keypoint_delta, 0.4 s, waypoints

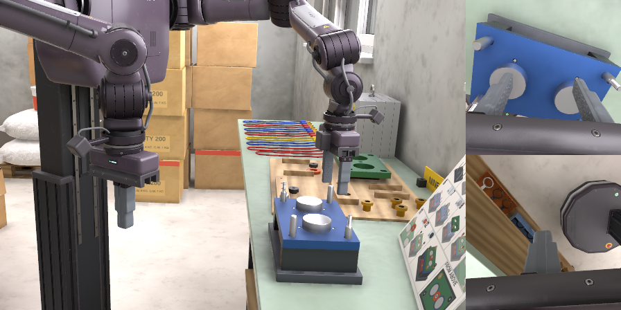R -169 325 779, 0 100 0, -86 0 52, 0. L 231 325 1022, 1 100 0, 21 0 -98, 72. Base. Camera 491, 1 26 97, 100 -3 0

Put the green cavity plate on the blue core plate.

R500500499504500498496500503 L504501505499500501499499501 B500500500
